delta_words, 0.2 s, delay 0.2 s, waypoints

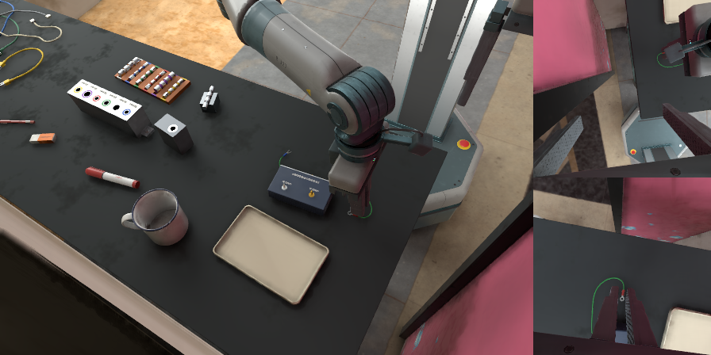R 105 619 333, 9 99 -6, -50 0 -87, 12. L 291 392 337, 0 100 0, -85 0 53, 128. Camera 661, -9 83 55, 99 11 0

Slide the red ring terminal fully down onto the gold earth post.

R right 1 down 11 near 2 ccw 1 tipright 1 L right 0 tipaway 0
